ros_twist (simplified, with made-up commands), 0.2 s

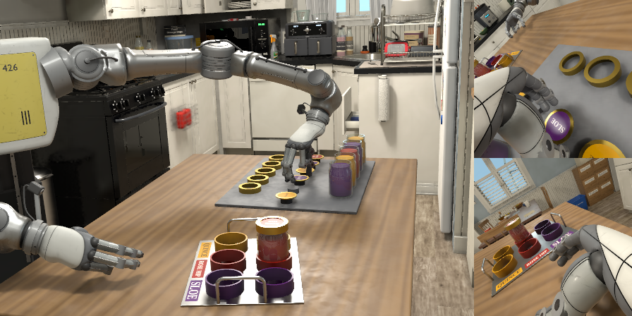R 624 99 44, -12 88 -47, 99 13 0, 76, tips 11 5 134, 25 97 135, 7 97 135, -11 43 71. L 434 693 38, 1 -3 -100, -24 97 -3, 63, tips 12 -12 134, 25 -91 136, 7 -91 135, -11 -44 72. Base. Camera 1614 -246 484, -82 51 -25, 54 84 -6

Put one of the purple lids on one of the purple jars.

right_twist: {linear: {x: 0.000, y: 0.000, z: 0.000}, angular: {x: 0.00, y: 0.00, z: 0.00}}
right_gripper: {position: 0.076}
right_thumb: {thumb_x: 0.000, thumb_y: 0.000, thumb_z: 0.000}
right_index: {index_x: 0.000, index_y: 0.000, index_z: 0.000}
right_middle: {middle_x: 0.000, middle_y: 0.000, middle_z: 0.000}
right_ring: {ring_x: 0.000, ring_y: 0.000, ring_z: 0.000}
left_twist: {linear: {x: 0.001, y: -0.002, z: -0.015}, angular: {x: 0.00, y: 0.00, z: 0.00}}
left_gripper: {position: 0.051}
left_thumb: {thumb_x: 0.005, thumb_y: -0.015, thumb_z: 0.000}
left_index: {index_x: 0.000, index_y: 0.035, index_z: 0.000}
left_middle: {middle_x: 0.000, middle_y: 0.015, middle_z: 0.000}
left_ring: {ring_x: 0.000, ring_y: 0.000, ring_z: 0.000}
cmd_vel: {linear: {x: 0.000, y: 0.000}, angular: {z: 0.00}}
